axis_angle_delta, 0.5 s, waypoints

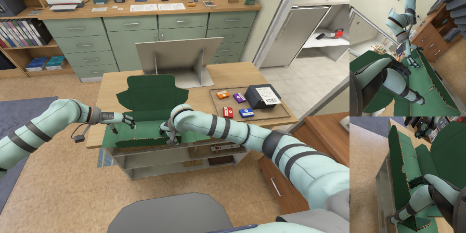R 406 -33 883, -14 -12 -98, 77 62 -18, 81, tips 13 -10 103, 18 89 104, 3 88 105. L 435 136 952, 8 -25 -96, -12 96 -26, 56, tips 13 6 105, 18 -63 105, 4 -63 106. Base. Head -8 50. Camera 89 -10 1451, 60 -9 -79, -14 -99 1

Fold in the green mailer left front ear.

right position: -0.2 -0.2 -1.0; rotation: -0.48 0.88 0.04 2.3; thumb: 0.0 0.0 0.1; middle: 0.1 0.6 0.1
left position: -7.1 5.8 -3.3; rotation: -0.91 0.33 0.25 5.4; gripper: 4.4; thumb: 0.0 -1.1 0.0; index: 0.0 0.3 0.0; middle: 0.0 0.3 -0.1
base: 0.0 0.0 0.0
head: 0.1 0.0
